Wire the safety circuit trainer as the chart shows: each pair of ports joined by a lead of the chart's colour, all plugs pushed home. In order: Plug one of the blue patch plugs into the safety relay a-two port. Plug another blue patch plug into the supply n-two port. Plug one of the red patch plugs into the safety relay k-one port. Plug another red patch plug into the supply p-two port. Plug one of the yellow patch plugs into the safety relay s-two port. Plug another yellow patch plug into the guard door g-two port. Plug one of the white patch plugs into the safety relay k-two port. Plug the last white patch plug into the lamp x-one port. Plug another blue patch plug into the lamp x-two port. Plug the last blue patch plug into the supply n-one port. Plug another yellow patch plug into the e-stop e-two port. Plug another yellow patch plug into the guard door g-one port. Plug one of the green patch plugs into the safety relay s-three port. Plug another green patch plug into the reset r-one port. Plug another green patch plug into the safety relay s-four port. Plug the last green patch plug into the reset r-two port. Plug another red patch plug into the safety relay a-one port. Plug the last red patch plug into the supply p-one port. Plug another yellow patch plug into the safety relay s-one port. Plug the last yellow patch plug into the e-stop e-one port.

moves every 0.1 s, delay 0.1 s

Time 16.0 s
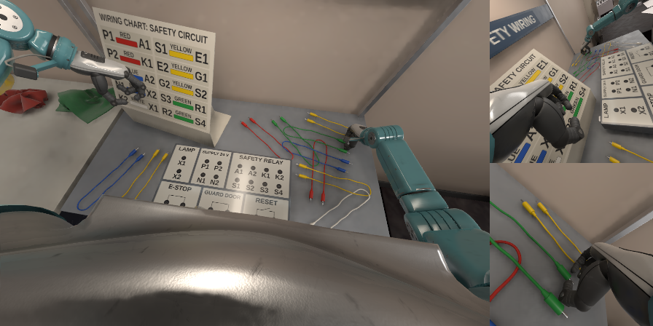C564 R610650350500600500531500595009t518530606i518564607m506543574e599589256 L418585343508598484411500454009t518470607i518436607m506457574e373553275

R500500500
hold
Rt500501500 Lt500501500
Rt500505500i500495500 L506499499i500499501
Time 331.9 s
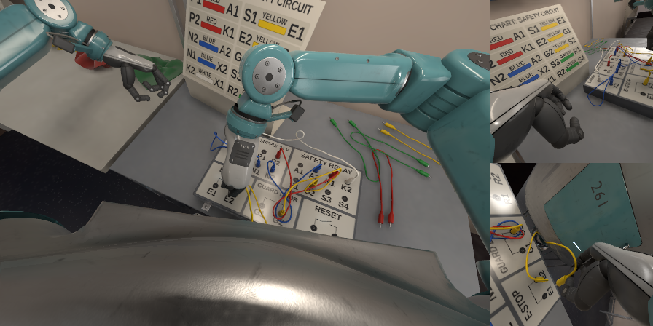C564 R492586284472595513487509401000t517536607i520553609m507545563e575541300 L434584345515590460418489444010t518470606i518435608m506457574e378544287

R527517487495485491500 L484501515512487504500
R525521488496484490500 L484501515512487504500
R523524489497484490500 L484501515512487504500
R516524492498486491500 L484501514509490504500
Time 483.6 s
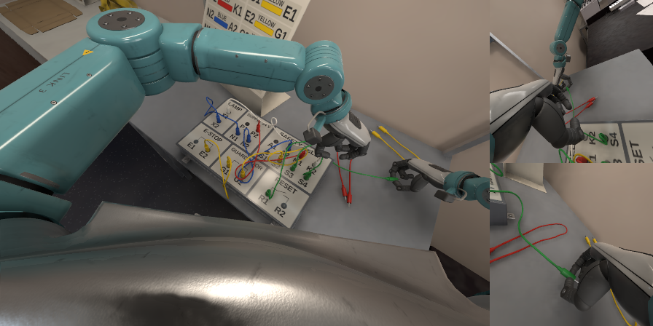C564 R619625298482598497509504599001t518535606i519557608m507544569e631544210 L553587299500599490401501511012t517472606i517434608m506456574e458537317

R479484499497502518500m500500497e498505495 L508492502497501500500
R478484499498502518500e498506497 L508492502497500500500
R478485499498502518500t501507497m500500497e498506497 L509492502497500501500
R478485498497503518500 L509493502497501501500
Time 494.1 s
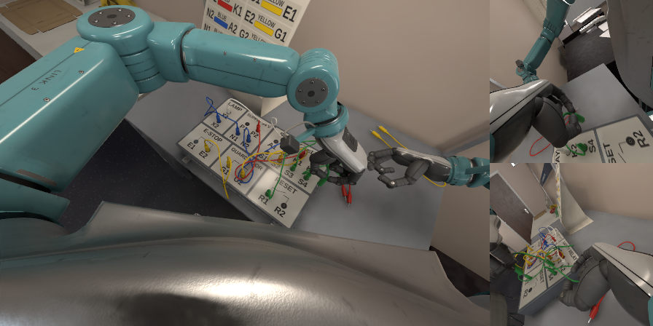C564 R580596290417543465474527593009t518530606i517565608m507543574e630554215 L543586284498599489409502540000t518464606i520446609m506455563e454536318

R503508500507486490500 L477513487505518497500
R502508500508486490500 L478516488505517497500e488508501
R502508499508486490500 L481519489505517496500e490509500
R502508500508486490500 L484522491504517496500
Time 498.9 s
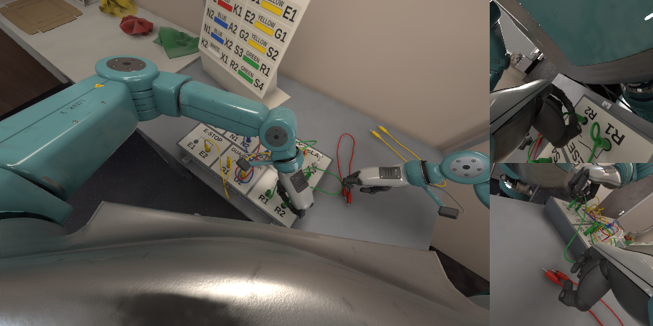C564 R585622290500600500404500529009t518530606i517565608m507543574e628560219 L528609276501600498440502580000t518464606i520446608m506455563e447552317

hold
L500501500501499500500t501488493i501512492
L499502500t502486492i502514491
L499505501501500500500t502485492
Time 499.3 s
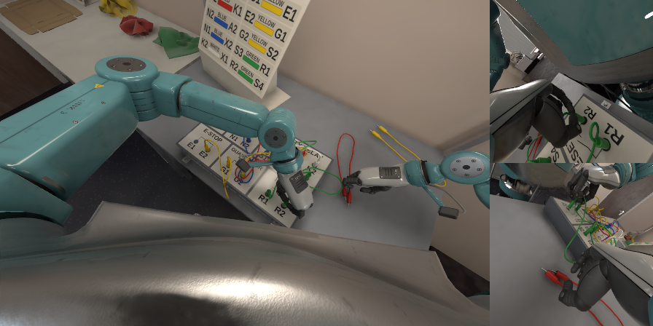C564 R585622290500600500404500529009t518530606i517565608m507543574e628560219 L527609276501600498440502580000t518464606i520446608m506455563e447552317

L499508501
L499511501
L499513500
L499515500
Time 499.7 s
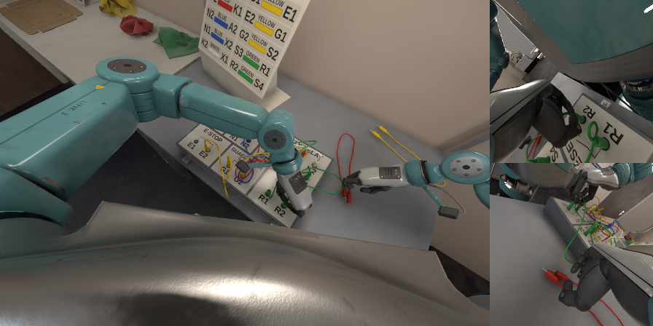C564 R585622290500600500404500529009t518530606i517565608m507543574e628560219 L527611276501600499440502580000t518464606i519446608m506455563e447552317

R500500500 L499513501
L498513501
hold
hold
R501499500t499494501i499505500
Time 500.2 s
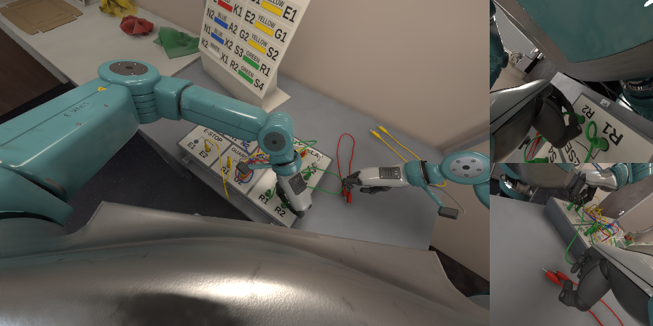C564 R585622290500600501404500529009t518530606i517565608m507543574e628560219 L528611276502600499440502580000t518465605i519446607m506455563e447553316

R502499498499500499500t499489500i499511499
R503498496499500498500t498486503i498515503
R504497496499500498500t497485510i498517512
R504496495499500497500t498485515i499516517
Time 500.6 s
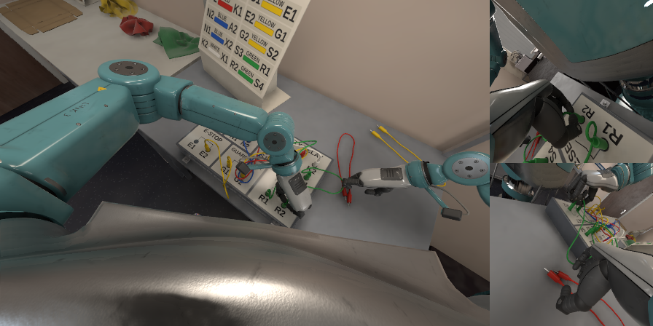C564 R586622288502600500404502529027t516518608i516577610m507543574e629559219 L528611276502600499440502580000t518465605i519446607m506455563e447553316

R504496495499500497500t501488514
R505497495499500497500t501492508
R505497495499500498500t502497503
R504497494499500498500t501499501
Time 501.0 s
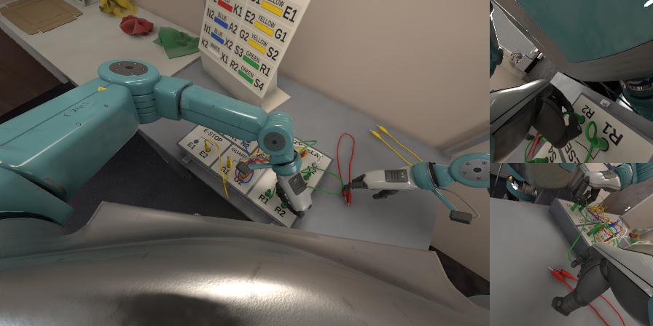C564 R588620286507600498405507529048t516504624i515591625m507543574e630554218 L528611276502600499440502580000t518465605i519446607m506455563e447553316

R504497495499501498500
R505498495499501497500t498499500e504483500
R504498495499500497500e503485502
R504498494499500497500
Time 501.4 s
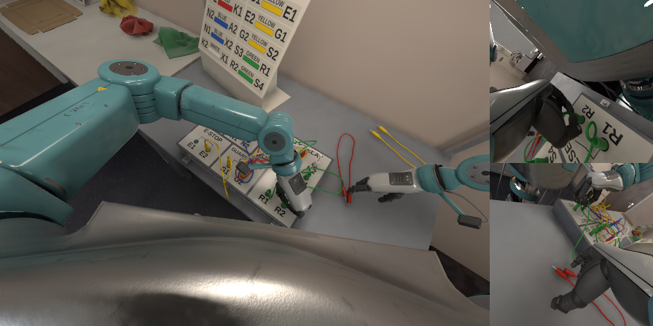C564 R590619283510599497405511530049t516503625i515590625m507543574e632548217 L528611276502600499440502580000t518465605i519446607m506455563e447553316

R504499495499500498500
R503501496499500498500
R502503498
R501506499
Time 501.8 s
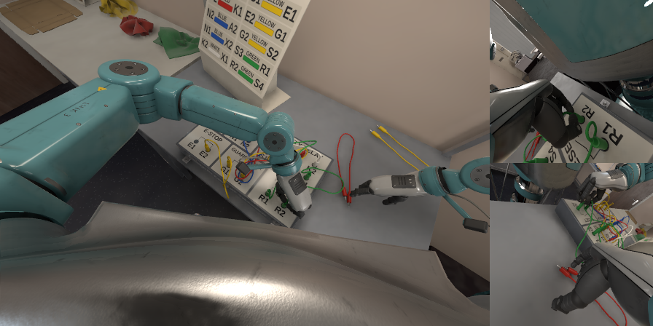C564 R591619281514599496406514529049t515503625i515590625m507543574e632545217 L528611276502600499440502580000t518465605i519446607m506455563e447553316

R501509500e502493506
R501513501e502495508 Le501502500
R501517501e499508504
R501514501e497514500
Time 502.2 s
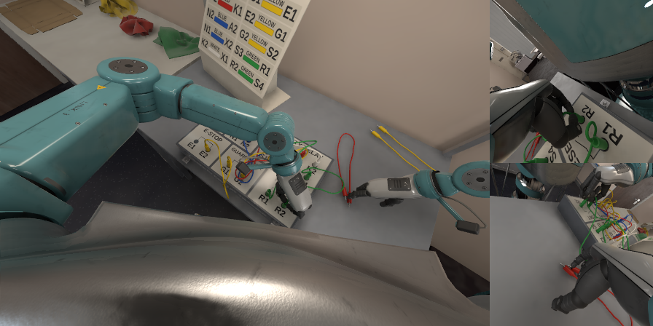C564 R592623281514599496405515529049t515503625i515590625m507543574e633544218 L528611276502600499440502580000t518465605i519446607m506455563e447553317

R500508501e498509499
R500504500
R501503500
hold
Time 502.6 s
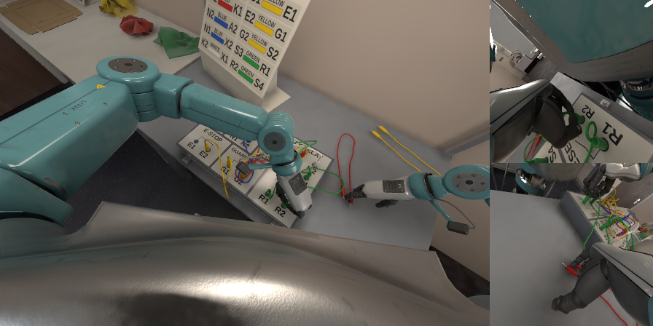C564 R592626281514599496405514529049t515503625i515590625m507543574e632548218 L528611276502600499440502580000t518465605i519446607m506455563e447552317

R502501498
R505500494e502488497
R506500491e502486495
R506501489e499496490
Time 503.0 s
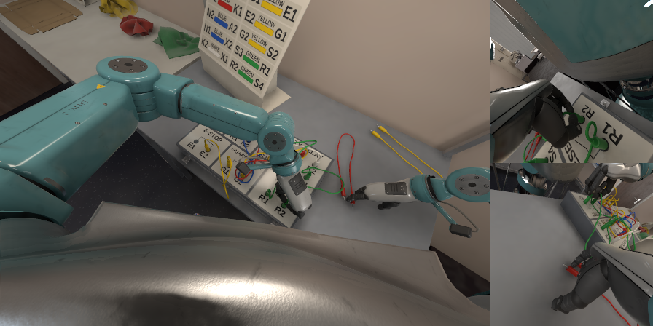C564 R593626279514599496406514530049t515503625i515590625m507543574e632545217 L528611276502600499440502580000t518465605i519446607m506455563e447552317

R507501489e497503485
R506500492e497504488
R503500497e498504493
hold
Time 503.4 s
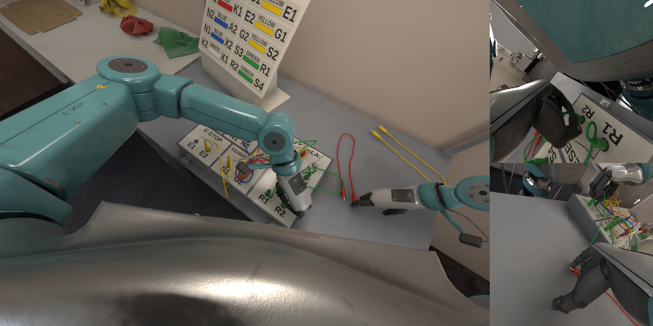C564 R595626275514599496405514529049t515503625i515590625m507543574e632545212 L528611276502600499440502580000t518465605i519446607m506455563e447552317

hold
hold
hold
hold
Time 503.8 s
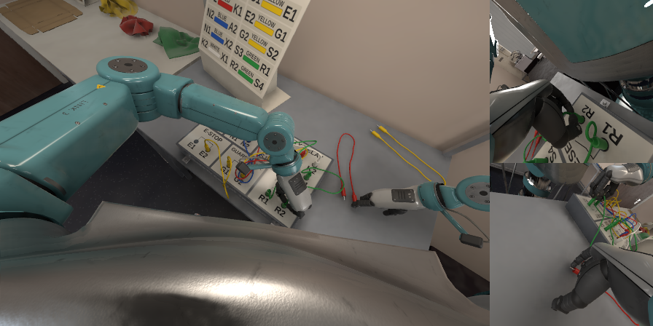C564 R595626275514599496405514529049t515503625i515590625m507543574e631546212 L528611276502600499440502580000t518465605i519446607m506455563e447552317

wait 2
R500495503t501503497i500494492
R499490504t500508490i500489483
R499489502t501512483i501489483
R500491501t500509485i501491490
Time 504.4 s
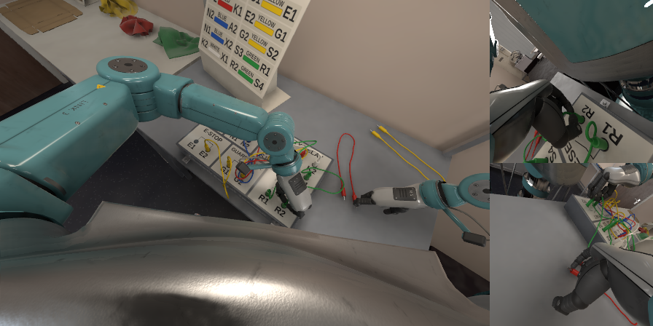C564 R595624276514599496405514529041t516507622i515583618m507543574e631546212 L528611276502600499440502580000t518465605i519446607m506455563e447552317

R499491503t501510490i502490497
R497490505500500501500t501510496i501489499
R495492507501500503500t501510499i500495500
R494497510501500505500t501510500i500495500
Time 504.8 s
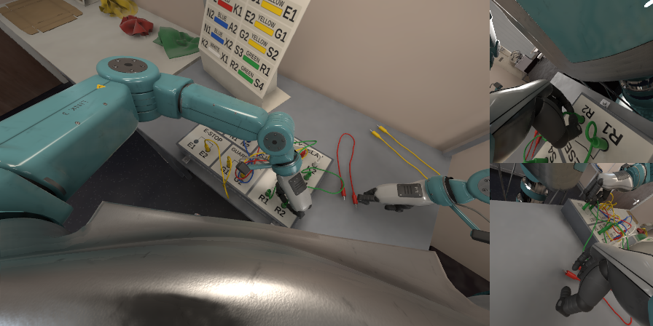C564 R594620277513599496405514529022t517520607i517570608m507543574e631546211 L528611276502600499440502580000t518465605i519446607m506455563e447552317

R493502511501500506500t499498500i500499500
R494504510502500505500t500497499i501496498m500500498
R494506509502500505500t500499500i500498500m499500500e505479521
R495507508502500505500e506472528
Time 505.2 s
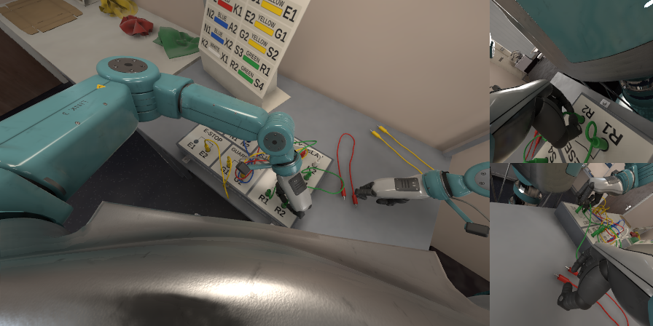C564 R591620281506600498405506530016t517524606i517566607m507543574e633543216 L528611276502600499440502580000t518465605i519446607m506455563e447552317

R497507507501500504500t501504500m500500501e503475525
R498505505t500502500e501485518
Rt500503499i501496499m500500499e500493509
R500501502501500501500t500502500i500499500m500500501
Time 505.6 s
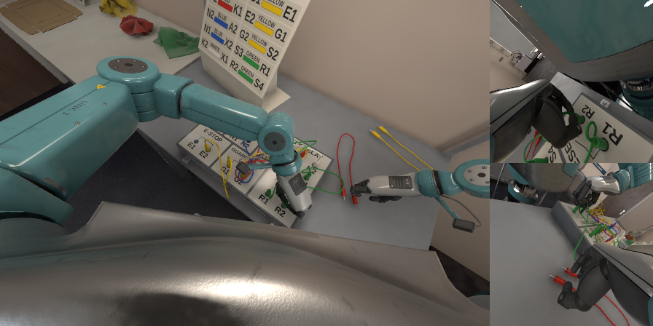C564 R589622284501600499404501529012t517527606i517565608m506543574e634533226 L528611276502600499440502580000t518465605i519446607m506455563e448552317

Ri500498499m500501500
R500501500t500501500i499501500m500500501
Ri500501500
hold
